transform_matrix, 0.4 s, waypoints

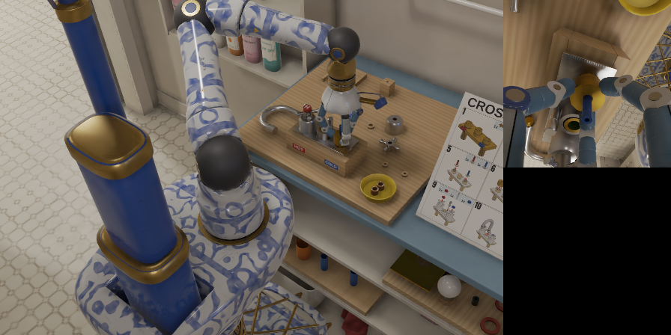R 388 -62 857, 0 0 -100, -97 23 0, 29, tips 0 -22 146, 19 11 146, -20 12 146. Base. Camera -485 -652 1799, 49 52 -70, 65 -76 -10
matrix: -0.229 -0.973 0.003 0.388 -0.973 0.229 0.004 -0.062 -0.005 -0.002 -1.000 0.857; gripper: 0.029; thumb: 0.000 -0.022 0.146; index: 0.019 0.011 0.146; middle: -0.020 0.012 0.146
base: 0.000 0.000 0.000

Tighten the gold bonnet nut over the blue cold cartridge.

matrix: -0.225 -0.974 0.003 0.387 -0.974 0.225 0.004 -0.062 -0.004 -0.002 -1.000 0.858; gripper: 0.036; thumb: 0.000 -0.026 0.146; index: 0.023 0.013 0.147; middle: -0.023 0.014 0.147
base: 0.000 0.000 -0.001
